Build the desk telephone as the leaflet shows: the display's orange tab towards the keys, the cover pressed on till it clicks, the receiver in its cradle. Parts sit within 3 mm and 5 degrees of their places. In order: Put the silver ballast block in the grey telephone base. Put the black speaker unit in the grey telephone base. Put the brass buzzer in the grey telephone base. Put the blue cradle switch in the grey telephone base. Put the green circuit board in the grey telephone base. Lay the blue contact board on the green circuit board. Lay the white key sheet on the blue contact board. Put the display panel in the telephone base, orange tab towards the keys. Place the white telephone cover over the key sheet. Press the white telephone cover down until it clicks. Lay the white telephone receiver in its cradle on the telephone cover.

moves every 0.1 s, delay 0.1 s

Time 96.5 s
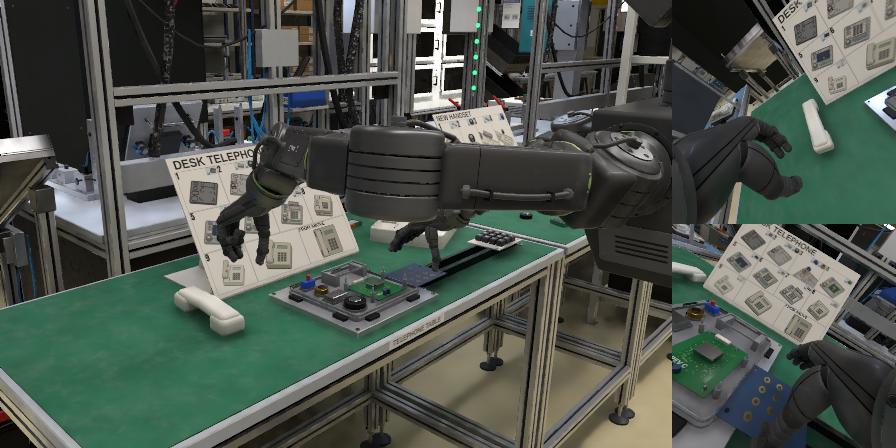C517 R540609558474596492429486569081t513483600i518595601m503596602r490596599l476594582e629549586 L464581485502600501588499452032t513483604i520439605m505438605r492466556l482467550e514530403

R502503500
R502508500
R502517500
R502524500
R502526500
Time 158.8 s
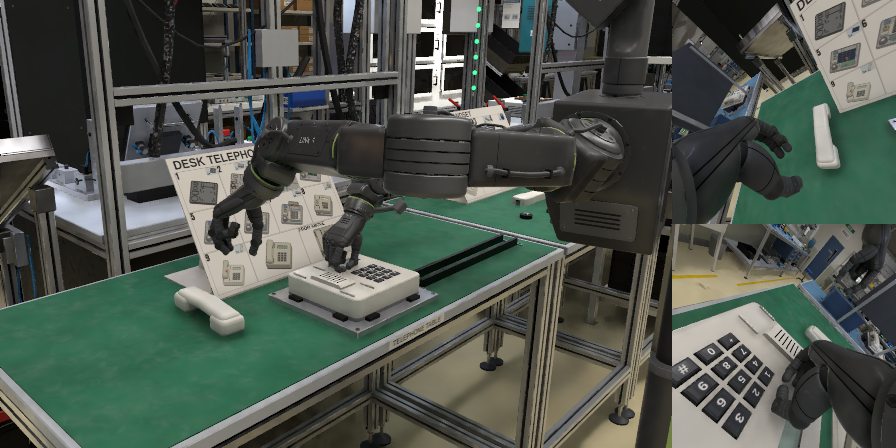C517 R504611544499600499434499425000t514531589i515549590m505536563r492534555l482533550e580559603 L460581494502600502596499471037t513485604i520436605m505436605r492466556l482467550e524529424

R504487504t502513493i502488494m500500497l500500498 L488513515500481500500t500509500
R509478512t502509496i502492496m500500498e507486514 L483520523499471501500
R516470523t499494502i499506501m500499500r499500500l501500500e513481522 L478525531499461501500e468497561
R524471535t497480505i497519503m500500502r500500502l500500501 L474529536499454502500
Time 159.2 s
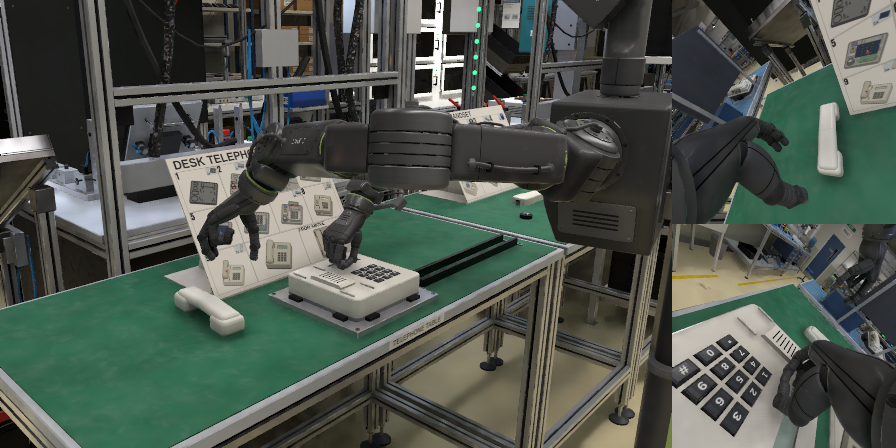C517 R505607545499600500434499425000t515536588i518545589m505536560r492534553l482533548e582555607 L455586498502600502600498493057t513496605i520426605m506426605r492466556l482467550e517527435

R531475546t497475504i496523503 L471533539499451502500
R533480551i497519501l500500502 L471533538499453502500
R532484549t500488500l500500501 L475530534498458501500e484522591
R526488540t500495499i499504500 L482523527499466501500e493519577
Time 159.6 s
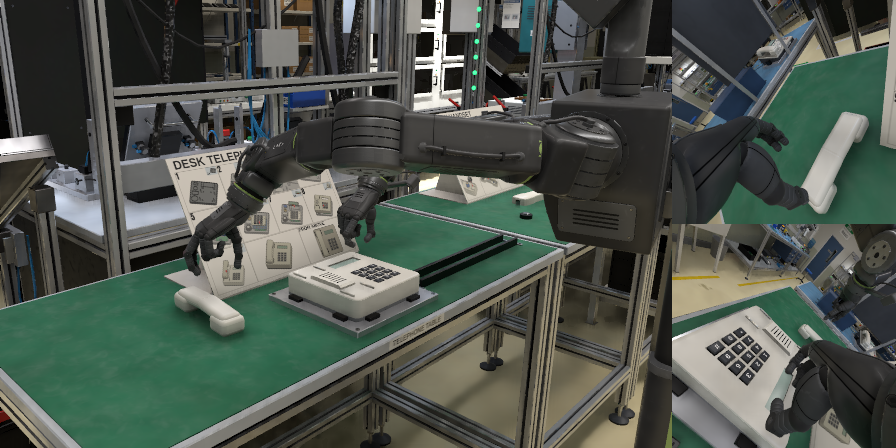C517 R514599560499600500434499425027t512512592i514568592m505536562r492534555l482533550e593552619 L445596510501600501590498544058t513496604i520426605m505426605r492466556l482467550e509532463

R519492527 L489516518499477502500e498514558
R512495516 L495508510500486502500e501507536
R507497507 L498503504
hold
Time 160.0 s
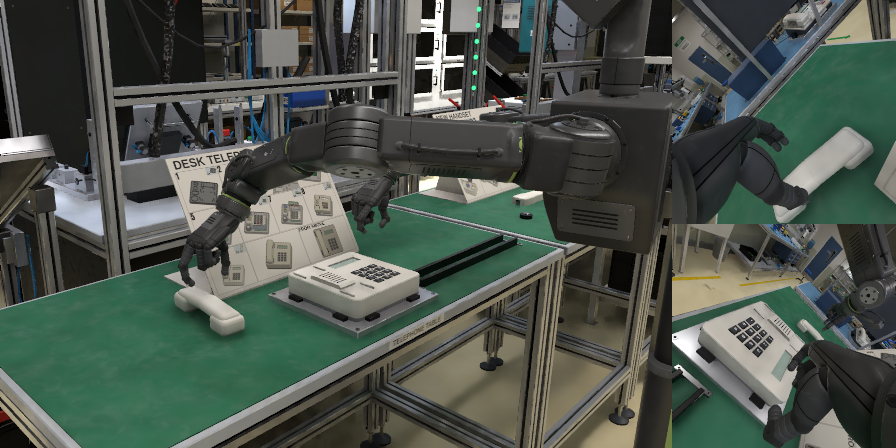C517 R520597568499600499434499425032t513509591i513570592m505536562r492534555l482533550e599551623 L441601516500600500576499565058t513496604i520426605m506426605r492466556l482467550e508534476

hold
hold
hold
hold
hold
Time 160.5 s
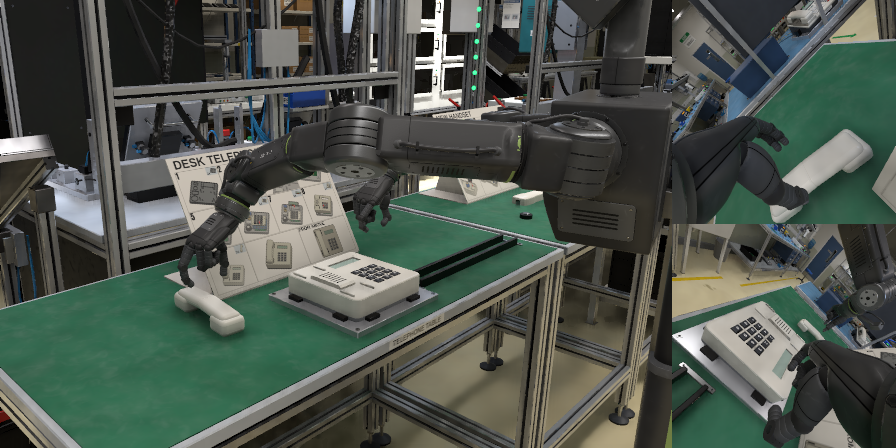C517 R520597569500600500434499425032t513509591i513570592m505536562r492534555l482533550e599551624 L440602516500600501575500566058t513496604i520426605m506426605r492466556l482467550e508534478

hold
hold
R501500500
L501499499
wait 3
L502503500t500497500i500502500m500502500
L502507500t500493500i500503500m500503500l501500499
L502516501t500498500i500502500m500502500l501500500
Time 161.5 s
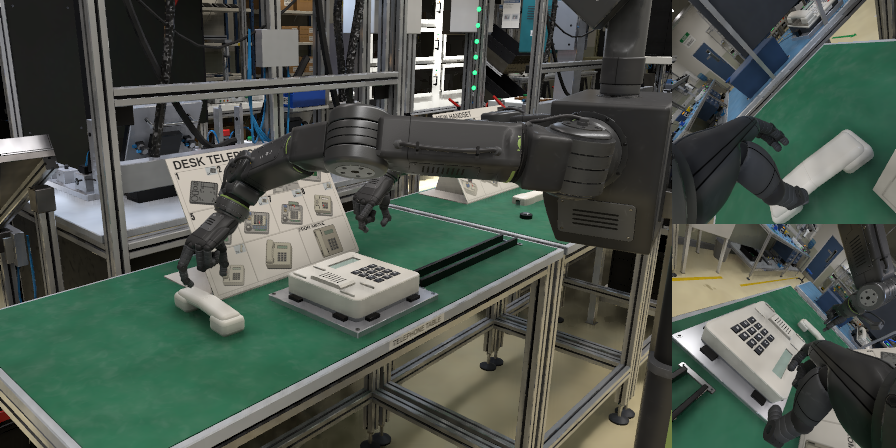C517 R520597569500600500434499425032t513509591i513570592m505536562r492534555l482533550e599551624 L440602516500600500575500566056t513495604i520427605m505427605r492466556l482467550e508535478

L501523501
L501527501
L501527501t500501500
L502521501
